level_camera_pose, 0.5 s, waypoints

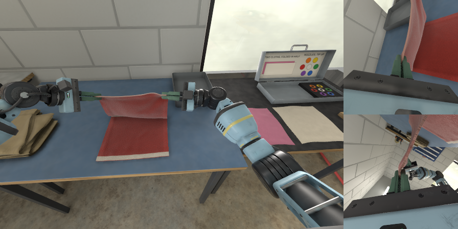R -29 351 462, -99 1 10, -7 64 -77, 4. L -294 339 438, 56 53 63, 6 74 -67, 3. Base. Head -4 45. Camera 1336, 0 71 71, 100 0 0
R493588365401501510493564423004 L426585359556553563506574433003 B500500500 E500500

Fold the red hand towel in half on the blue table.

R492595354401511503507581442006 L426592348556550566506577437001
